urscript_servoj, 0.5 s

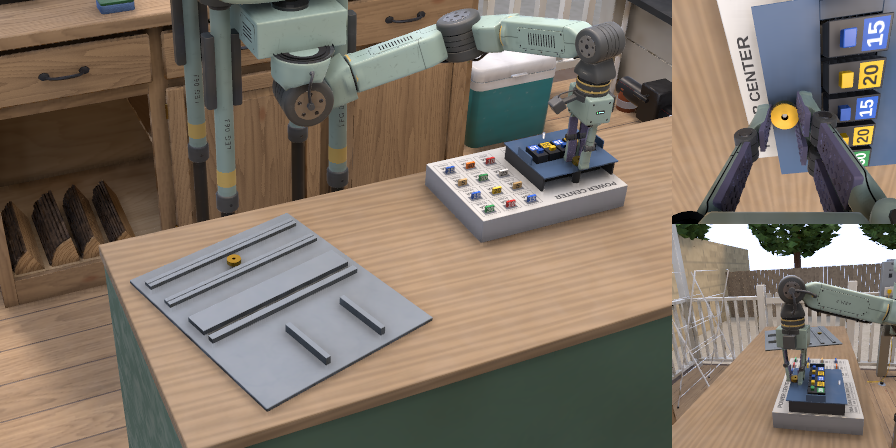R joints -84 106 78 71 78 106 107, 628 434 974, 0 0 -100, -99 12 0, 23. Torso joints 588. Base. Camera 2031 -745 2005, -75 34 -56, 41 91 2
servoj([-1.4681, 1.8510, 1.3625, 1.2329, 1.3683, 1.8535, 1.8729])
rq_move(206)
set_torso([0.588])
set_base([0.000, 0.000, 0.0000])

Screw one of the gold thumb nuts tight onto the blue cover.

servoj([-1.4681, 1.8316, 1.3341, 1.2391, 1.3927, 1.8719, 2.8636])
rq_move(254)
set_base([0.000, 0.000, -0.0001])
